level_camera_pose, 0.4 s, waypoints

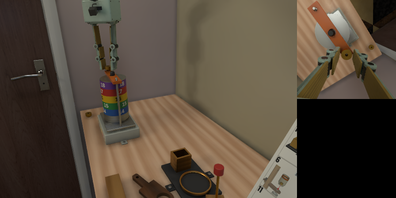R -174 195 858, 0 100 0, -93 0 37, 38. Camera 1273, -1 39 92, 100 3 0
R456549464500600500407500537038

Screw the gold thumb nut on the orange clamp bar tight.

R457549464500600500407500537022
